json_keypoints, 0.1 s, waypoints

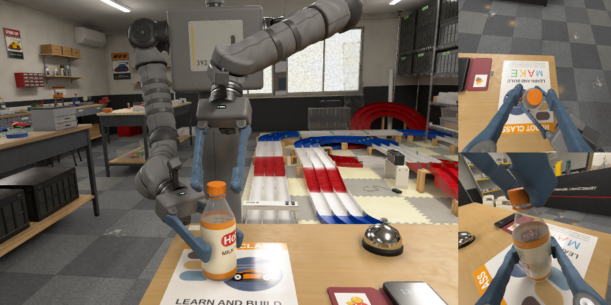R 675 -6 764, 75 59 -30, 62 -78 0, 60. L 673 -9 881, 54 -14 -83, -27 -96 -1, 54. Camera 1216 2 1049, -98 2 -21, 3 100 -3
{"right": {"points": [585.2, -77.3, 800.7, 650.0, 24.9, 764.2, 699.4, -37.5, 764.2]}, "left": {"points": [608.2, 8.4, 980.4, 663.4, -44.7, 880.8, 683.6, 26.9, 881.6]}}

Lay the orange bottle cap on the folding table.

{"right": {"points": [585.6, -78.3, 801.3, 650.7, 22.5, 763.8, 697.9, -35.9, 764.1]}, "left": {"points": [628.2, 42.1, 981.2, 644.7, -33.8, 882.5, 701.2, 14.7, 882.7]}}
